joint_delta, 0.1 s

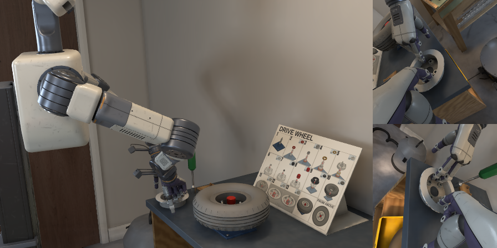R joints 64 3 -116 84 31 -40 43, 420 127 863, 13 -14 -98, 36 93 -9, 61, tips 15 -5 124, 15 99 125, 6 44 75, -10 40 66, -22 39 59. L joints 51 65 -97 93 106 -31 -69, 407 303 863, -2 9 -100, -24 97 9, 88, tips 15 4 124, 24 -99 125, 6 -99 125, -10 -40 66, -21 -39 60. Torso joints 879. Base. Camera 85 -1429 1562, 24 94 -24, 96 -26 -6

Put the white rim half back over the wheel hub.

R503510499507499502499499t500500500i500499500m500500500r500500500l500500500 L497505503499506498491501t500500500i500500500m500500500r500500500l500500500
